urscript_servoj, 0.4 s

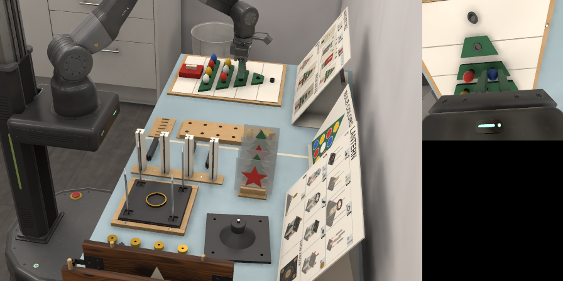R joints -38 54 68 0 58 39, 572 320 49, 0 -1 -100, 0 -100 1, 23. Torso joints 433. Base. Camera 760 -1529 1041, -13 81 -57, 98 17 2
servoj([-0.6676, 0.9450, 1.1814, -0.0050, 1.0159, 0.6721])
rq_move(203)
set_torso([0.433])
set_base([0.000, 0.000, 0.0000])

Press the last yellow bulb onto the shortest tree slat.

servoj([-0.6666, 0.9376, 1.1770, -0.0058, 1.0297, 0.6716])
rq_move(168)
